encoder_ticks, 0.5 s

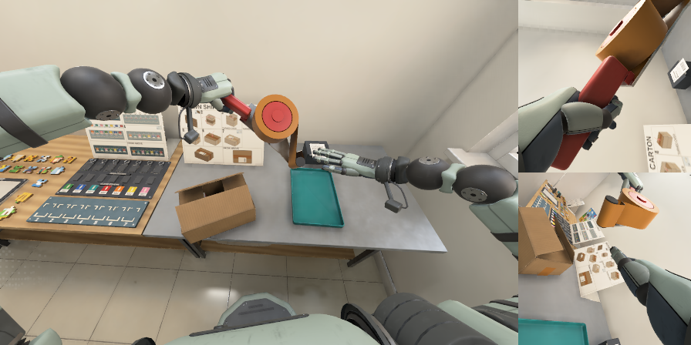R joints 125 97 73 128 45 -17 -90, 424 -268 276, 29 30 -91, 64 65 42, 24, tips 46 87 63, 22 118 85, 3 129 86, -15 122 82. L joints 143 31 54 101 11 -2 -81, 580 15 446, 67 -18 -72, -23 87 -43, 0, tips 43 -52 85, 16 -33 98, 4 -22 68, -6 -19 66. Torso joints 721. Base. Head -7 49. Camera 131 -11 671, 65 -8 -76, -13 -99 0
3476,3154,2882,3506,2555,1855,1023,24,46,87,63,22,118,85,3,129,86,-15,122,82,3679,2406,2658,3200,2179,2026,1126,0,43,-52,85,16,-33,98,4,-22,68,-6,-19,66,721,0,0,2048,1964,2605

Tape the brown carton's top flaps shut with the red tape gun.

3484,3155,2875,3508,2556,1856,1023,24,46,87,63,23,120,82,3,129,86,-14,122,82,3678,2408,2660,3200,2177,2025,1132,0,41,-62,78,17,-32,97,5,-21,62,-6,-19,62,671,0,0,2048,1963,2606
